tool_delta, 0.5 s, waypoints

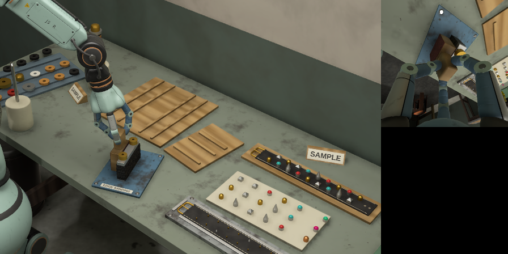R -172 1022 1384, 23 97 -9, 92 -25 -31, 26, tips 0 -14 144, 23 9 146, -22 9 146. Base. Camera 1133, 1 58 81, 100 -2 0

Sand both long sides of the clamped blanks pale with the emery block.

R470501501499500500485t500503499i465495481m535491479 B500500500
